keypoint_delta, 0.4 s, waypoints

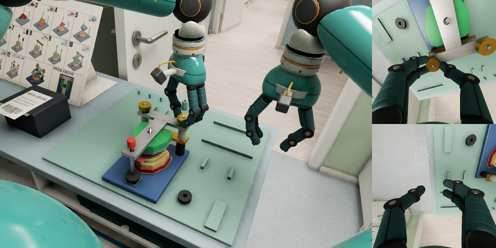R 190 308 385, -1 100 0, -91 -1 42, 35, tips 0 -26 145, 12 26 147, -12 25 147. L 22 334 480, 2 100 -2, -66 3 75, 18, tips 0 18 145, 12 -18 146, -12 -17 146. Base. Camera 467, 5 60 80, 100 -8 0

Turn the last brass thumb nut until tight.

R500500500t500500500i500500500m500499499 L505499500522500492466501504t500469483i500524489m500524489 B500500500
